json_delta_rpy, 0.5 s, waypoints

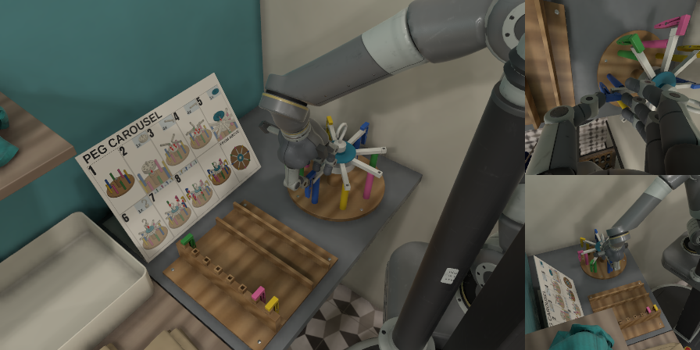R 312 377 141, 28 -14 -95, 86 -40 32, 26, tips 0 -23 175, 30 29 178, 0 26 183, -30 29 178. Base. Camera -388 292 847, 68 20 -71, 24 -97 -4

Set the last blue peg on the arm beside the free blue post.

{"arm": {"position": {"x": 0.6, "y": -0.9, "z": -7.6}, "rotation": {"roll": 0.0, "pitch": 0.0, "yaw": -0.1}, "grip": 0.08, "thumb": {"thumb_x": 0.0, "thumb_y": 4.9, "thumb_z": -1.6}, "index": {"index_x": 0.0, "index_y": 0.9, "index_z": 0.0}, "middle": {"middle_x": 0.0, "middle_y": -7.2, "middle_z": -1.6}, "ring": {"ring_x": 0.0, "ring_y": 0.9, "ring_z": 0.0}}, "base": {"forward": -0.1, "left": 0.0, "turn_left": 0.0}}
